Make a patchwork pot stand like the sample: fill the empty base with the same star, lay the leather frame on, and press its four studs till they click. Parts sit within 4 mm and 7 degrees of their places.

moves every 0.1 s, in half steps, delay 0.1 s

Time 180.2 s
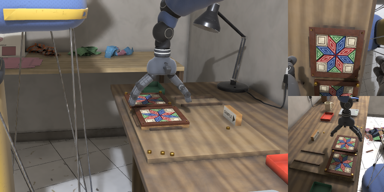C517 R519601553500600500402500482152t500389664i515610665m485610665e581477475

Rt500505504i500495504m500494504
Rt500512509i500488509m500488509
Rt500516511i500484511m500484511
Rt500514508i500486509m500486509
hold
hold
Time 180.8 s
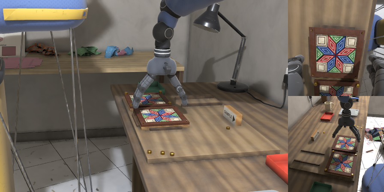C517 R519601553500600500402500482152t500405675i515595676m485595676e581477475

hold
hold
R503496500t500508500i500491500m500491500
R508494497t500512500i500488500m500487500
R513492496t500511500i500489500m500488500
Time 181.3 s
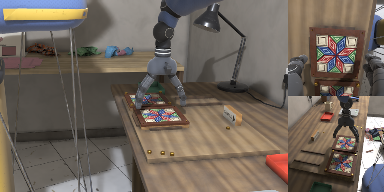C517 R520601553500600500402500482149t500414677i515585679m485585678e581476474

R514494497t500509500i500489500m500489500
R516494498500502500500t500507500i500489500m500488500
R517494497t500506500i500489500m500489500
R518496496500502500500t500506500i500489500m500489500e507486482
R520496494t500507500i500489500m500488500e506490480
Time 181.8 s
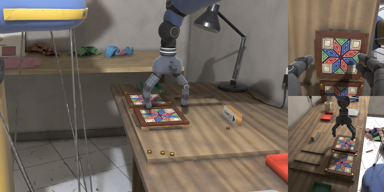C517 R525600551500600500401500483116t500427677i515567678m485566678e582475471

R523496494500502500500t500507500i500489500m500488500e505492477
R524496493t500508500i500489500m500488500
R525496494500502500500t500509500i500489500m500488498
R527496493t500509500i500488496m500488492
R530496493500502500500t500509500i500488490m500488486
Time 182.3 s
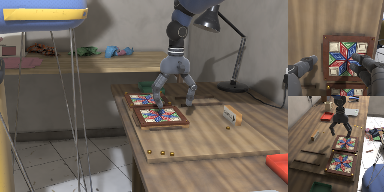C517 R532599549500600500401500485086t500440677i515550678m485547677e584472466

R530496493t500509500i500487483m500488485
R530498493500502500500t500509498i500489486m500489490
R530498493500504500500t500511491i500490492m500490495
R531498491t500512486i500490498m500490499
R532498493t500512485i500488500m500489500
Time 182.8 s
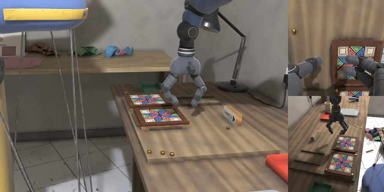C517 R541599547499600500401499487050t500456671i515530660m485528660e585470459

R532498493499502499500t500511490i500493500m500495500
R531498491499504499500t500508496i500495500m500495500
R532498493t500506499i500496500
R532498493501502499500t500505500i500497500
R532498493t500506500
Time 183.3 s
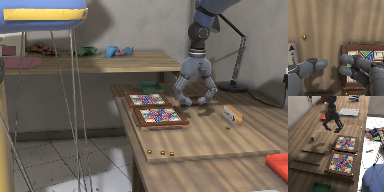C517 R551599544500600499401500489026t500471659i515520660m485519660e585469454

R531500491500502500500t500507500e503490480
R532500493500504500500t500506500
R532500493t500501499
R531498491500502500500t500502499i500498499m500498499
R531498491t500502500i500500499m500500499
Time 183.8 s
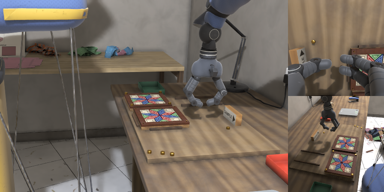C517 R560600542499600500400499491018t500478658i515519660m485518660e586467449

R531498491501504499500i500501500m500501500
R530498493i500501500
R528498494
R527500496499502499500
R525500494
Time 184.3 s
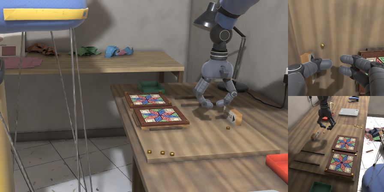C517 R569600539500600500400500493016t500480659i515519660m485519660e586466445

R524498493500502500500
R524498493
R523498494500502500500
R518498496
R518500496
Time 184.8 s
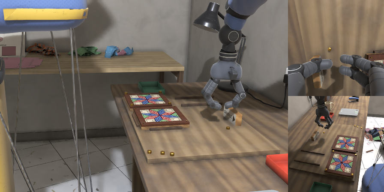C517 R576600537499600500400499495016t500480659i515519660m485519660e586465442

R516500496500502500500
R514498497
R511498497
R510500499
R504516499e499508504
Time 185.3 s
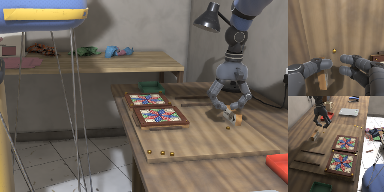C517 R580601536499600500400499496016t500480659i515519660m485519660e586465441

R500532500e497516509
R497538503
R497538503
R497528500
R497516500
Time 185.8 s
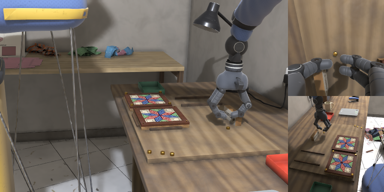C517 R581610536499600500400499496016t500480659i515519660m485519660e585469443

R497506500
R497504500
hold
hold
hold
R499514499
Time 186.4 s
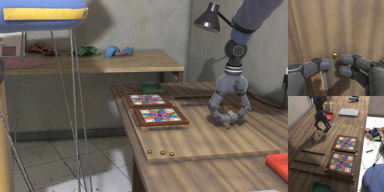C517 R581612536499600500400499496016t500480659i515519660m485519660e585471443

R501528499
R501530499
R500520500
R499508501
R496500501
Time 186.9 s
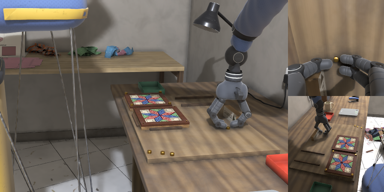C517 R582618535499600500400499496016t500480659i515519660m485519660e584475444

hold
hold
Rt500504500i500496500m500496500
Rt500505500m500495500
Rt500505500i500496500m500495500
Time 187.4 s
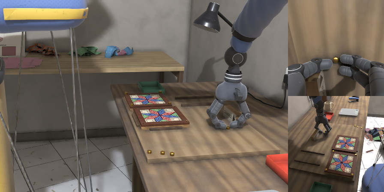C517 R581619536499600500400499496014t500481659i515518660m485518660e584475444

Rt500504500i500495500m500495500
Rt500503500m500495500
Rt500499500i500500501m500495500
Rm500495500
Rt500501498i500498499m500500499
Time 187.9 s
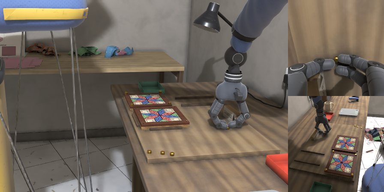C517 R581619536499600500400499496003t500486659i515514660m485510660e584475444

Rt500504498i500496498m500500499
Rm500500499
R497494500
R490478501
R477462503
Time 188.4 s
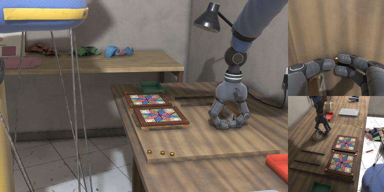C517 R581618535499600500400499496002t500486659i515514660m485509659e584475444

R442460508e504484501
R405466511e503492511
R383474514499500499500e499508521
R381482515e496518527
R393490512e496518530
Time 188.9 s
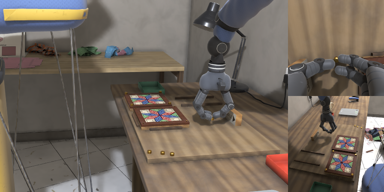C517 R563610538500600500400500497002t500486659i515514660m485508659e585473445

R412494512e496518527
R442496508e497512517
R468500504e499506510
R483502503
R487500502
